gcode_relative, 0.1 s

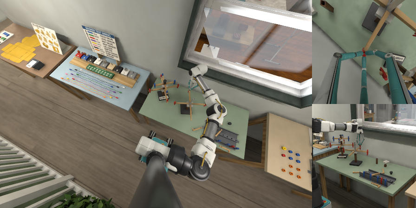R 713 -93 204, -4 -1 -100, -31 95 1, 8, tips 0 -9 199, 9 5 199, -10 6 199. Base. Camera 40 17 1178, 35 15 -92, 39 -92 0

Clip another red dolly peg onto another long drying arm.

G91 G1 X0.0 Y0.0 Z0.0 A0.0 B0.0 C0.0 S0.0
M100 (thumb) 0.0 -5.0 2.0
M100 (index) 7.0 3.0 3.0
M100 (middle) -7.0 4.0 3.0
